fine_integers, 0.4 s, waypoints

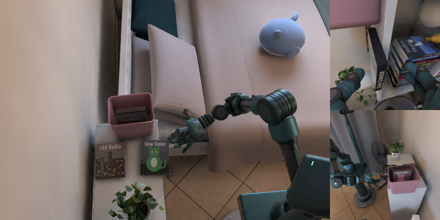R 370 501 13, -36 89 -29, 11 -27 -96, 70, tips 0 -45 145, 35 103 129, 12 42 146, -12 43 147, -35 102 129. Camera -222 589 1241, 53 -4 -85, -9 -100 0
36962,50133,1349,-18438,-3578,2645,7001,0,-4540,14454,3454,10292,12883,1152,4232,14632,-1152,4331,14715,-3454,10243,12935

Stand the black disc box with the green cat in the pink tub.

36524,51121,1301,-18445,-3593,2636,5918,0,-4040,14454,3455,10272,12858,1151,3588,14672,-1152,3727,14715,-3454,10271,12858
